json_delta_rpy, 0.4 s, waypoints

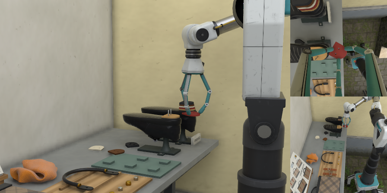R 251 -519 174, 1 0 -100, -70 71 -1, 45, tips 0 -27 198, 26 15 199, -26 15 199. Base. Camera 31 1090 477, 24 -96 -15, -97 -24 0

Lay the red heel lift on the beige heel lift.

{"arm": {"position": {"x": 77.3, "y": -7.6, "z": 24.3}, "rotation": {"roll": 0.1, "pitch": 0.2, "yaw": 31.6}, "grip": 0.17, "thumb": {"thumb_x": 0.0, "thumb_y": 13.3, "thumb_z": -3.3}, "index": {"index_x": -19.5, "index_y": -11.5, "index_z": -6.1}, "middle": {"middle_x": 19.5, "middle_y": -11.5, "middle_z": -6.1}}, "base": {"forward": -0.1, "left": 0.1, "turn_left": 0.0}}
